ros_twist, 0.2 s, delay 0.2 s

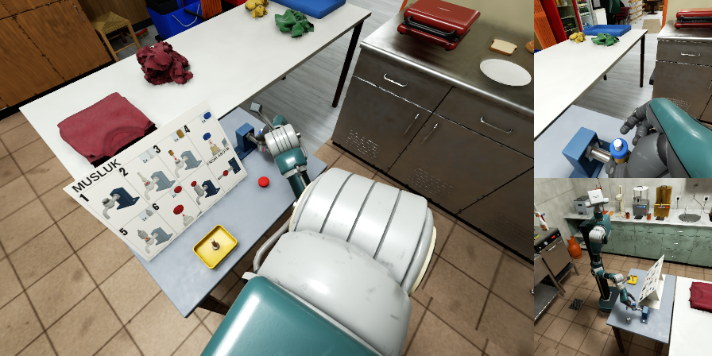R 395 -519 154, 64 -4 -77, -6 -100 1, 26, tips 16 18 125, 15 75 125, 6 44 73, -10 41 64, -21 39 58. Base. Head -57 57. Camera 89 -63 729, 29 -45 -84, -84 -54 0

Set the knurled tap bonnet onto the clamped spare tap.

twist: {linear: {x: -0.096, y: 0.001, z: 0.063}, angular: {x: -0.03, y: 0.06, z: 0.08}}
gripper: {position: 0.026}
thumb: {thumb_x: 0.000, thumb_y: 0.000, thumb_z: 0.000}
index: {index_x: 0.000, index_y: 0.000, index_z: 0.000}
middle: {middle_x: 0.000, middle_y: 0.000, middle_z: 0.000}
ring: {ring_x: 0.000, ring_y: -0.005, ring_z: 0.003}
little: {little_x: 0.000, little_y: 0.000, little_z: 0.000}
cmd_vel: {linear: {x: 0.000, y: 0.000}, angular: {z: 0.00}}
head: {pan: 0.00, tilt: 0.00}
